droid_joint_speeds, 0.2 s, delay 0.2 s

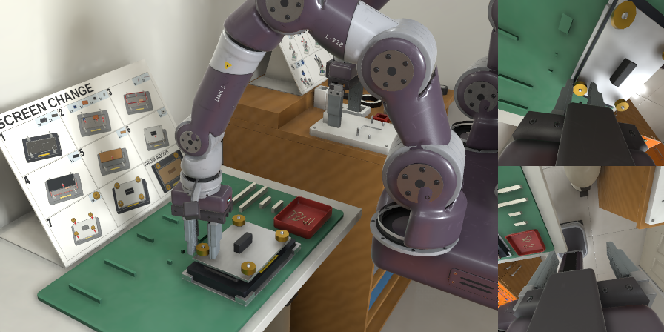R joints 0 -9 36 111 0 43 0, 346 -187 177, 0 0 -100, 0 -100 0, 94. L joints 12 20 31 103 0 26 -86, 404 262 61, 0 0 -100, -96 -28 0, 31. Torso joints 690. Base. Camera -127 947 682, 47 -75 -47, -84 -54 1

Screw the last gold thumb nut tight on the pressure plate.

[0.00, 0.00, 0.00, 0.00, 0.00, 0.00, 0.00, 0.00, 0.01, -0.01, 0.01, 0.00, 0.00, 0.01, 2.20, 0.67, 0.000, 0.000, 0.000, 0.00]
